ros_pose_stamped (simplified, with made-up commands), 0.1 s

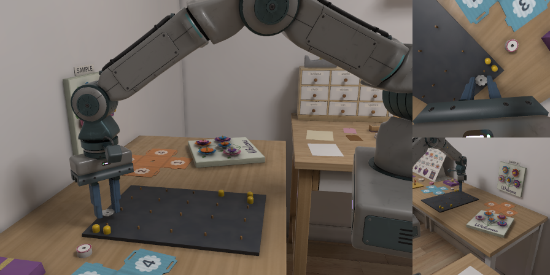R 637 296 837, 1 0 -100, 51 86 1, 26. Base. Camera 199 814 1175, 37 -89 -28, -93 -38 -2
pose: {position: {x: 0.6375, y: 0.2957, z: 0.8368}, orientation: {x: 0.265, y: 0.964, z: 0.001, w: 0.004}}
gripper: {position: 0.0261}
base: {forward: 0.0000, left: 0.0000, turn_left: 0.000}

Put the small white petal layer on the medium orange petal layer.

pose: {position: {x: 0.6340, y: 0.2685, z: 0.8566}, orientation: {x: 0.271, y: 0.963, z: 0.001, w: 0.004}}
gripper: {position: 0.0251}
